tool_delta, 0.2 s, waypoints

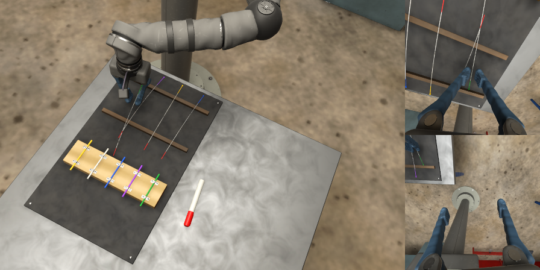R -266 745 889, 0 100 0, -97 0 25, 124. L -111 953 616, 0 100 0, -97 0 25, 12. Camera 982, 8 88 47, 100 -10 0

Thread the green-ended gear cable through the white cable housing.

R500500500 L501502511500500500500
